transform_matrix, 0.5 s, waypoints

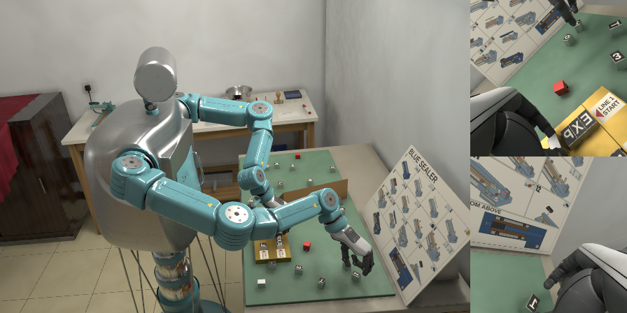R 645 -204 60, 1 0 -100, 80 -60 1, 22, tips 15 21 124, 15 73 126, 6 43 74. L 419 -38 51, -14 -1 -99, -98 -15 14, 8, tips 15 -30 124, 16 -62 125, 7 -44 63. Base. Camera 498 -1062 912, -17 86 -48, 99 14 -10
right matrix: 0.599 0.801 0.007 0.645 0.801 -0.599 0.000 -0.204 0.004 0.006 -1.000 0.060; gripper: 0.022; thumb: 0.015 0.021 0.124; index: 0.015 0.073 0.126; middle: 0.006 0.043 0.074
left matrix: 0.152 -0.978 -0.142 0.419 -0.988 -0.151 -0.014 -0.038 -0.007 0.142 -0.990 0.051; gripper: 0.008; thumb: 0.015 -0.030 0.124; index: 0.016 -0.062 0.125; middle: 0.007 -0.044 0.063
base: 0.000 0.000 0.000

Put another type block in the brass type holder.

right matrix: 0.599 0.801 0.007 0.645 0.801 -0.599 0.000 -0.204 0.004 0.005 -1.000 0.060; gripper: 0.023; middle: 0.006 0.044 0.074
left matrix: 0.153 -0.988 -0.008 0.418 -0.988 -0.153 0.006 -0.041 -0.007 0.007 -1.000 0.045; gripper: 0.000; thumb: 0.017 -0.048 0.118; index: 0.018 -0.044 0.118
